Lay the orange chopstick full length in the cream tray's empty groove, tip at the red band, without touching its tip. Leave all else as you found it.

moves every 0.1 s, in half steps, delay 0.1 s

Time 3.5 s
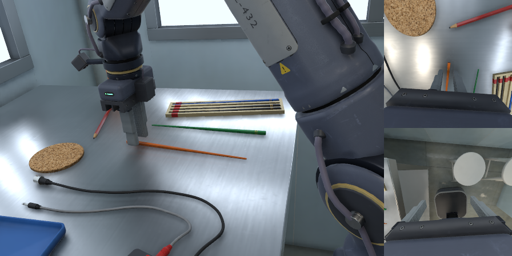C527 R599559411500600500599500485110e639483346 L461587404501600500539500592024e496488347

L502506498
L502502498
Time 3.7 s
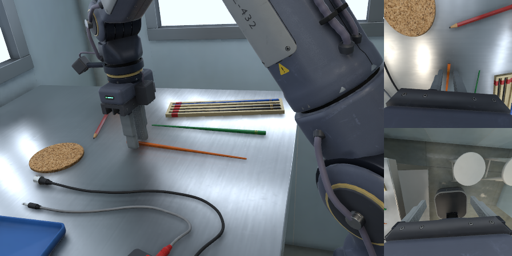C527 R599559411500600500599500485110e639483346 L460588404500600500539500592024e496488347

hold
L500498498500500500476
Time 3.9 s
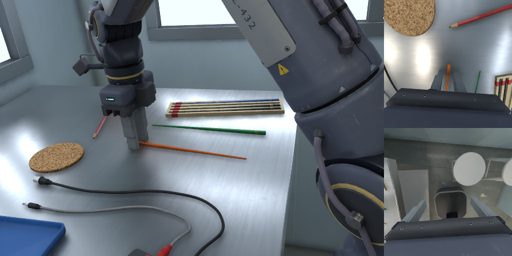C527 R599559411500600500599500485110e639483346 L461588404500600500539500592024e496489347

hold
hold
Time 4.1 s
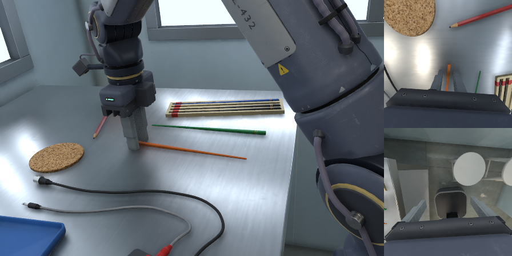C527 R599559411500600500599500485110e639483346 L460588404501600500539500592024e496489347

hold
hold
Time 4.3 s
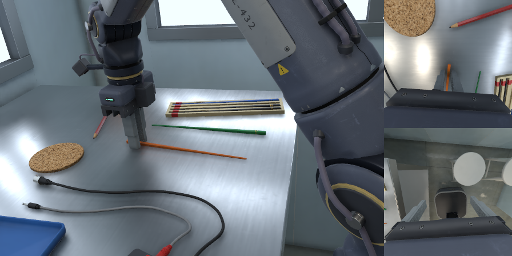C527 R599559411500600500599500485110e639483346 L460588404501600500539500592008e496489347

hold
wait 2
L502486498
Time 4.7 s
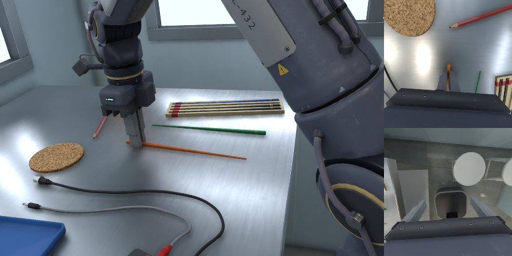C527 R599559411500600500599500485110e639483346 L460588404501600500539500592006e496489347

L504474498
L508454500502492500500
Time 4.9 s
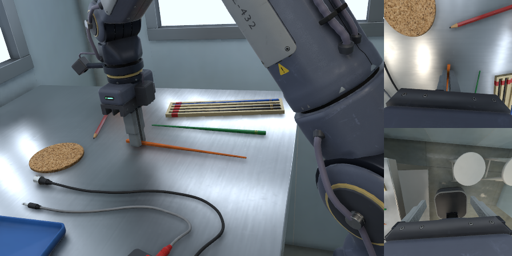C527 R599559411500600500599500485110e639483346 L461586404500600500539500592006e497488346

L514442503500482500500
L528446511500462500500
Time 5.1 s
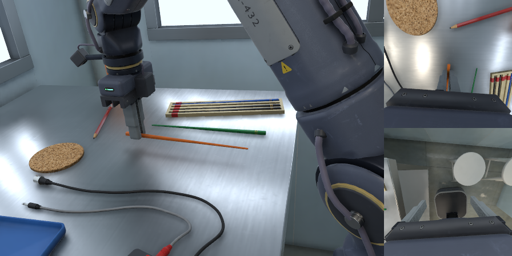C527 R599559411500600500599500485110e639483346 L462580404500600500534500594006e499486344

L543464516500442500500
L555482522500422502500
